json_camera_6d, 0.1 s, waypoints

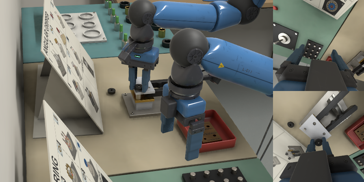R 7 -16 1321, -3 85 53, 94 20 -27, 27. L 93 106 992, -3 85 53, -45 -49 75, 94. Base. Camera 770, 4 -85 -52
{"right": {"position": [0.007, -0.016, 1.321], "rotation": [0.333, -0.488, 0.807, 0.942, 0.203, -0.265], "gripper": 0.027}, "left": {"position": [0.093, 0.106, 0.992], "rotation": [-0.894, 0.209, -0.395, -0.446, -0.485, 0.752], "gripper": 0.094}, "base": [0.000, 0.000, 0.000]}

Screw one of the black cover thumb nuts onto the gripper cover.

{"right": {"position": [0.008, -0.016, 1.320], "rotation": [0.330, -0.488, 0.808, 0.943, 0.201, -0.264], "gripper": 0.033}, "left": {"position": [0.094, 0.106, 0.992], "rotation": [-0.894, 0.209, -0.396, -0.446, -0.486, 0.752], "gripper": 0.094}, "base": [0.000, 0.000, 0.000]}
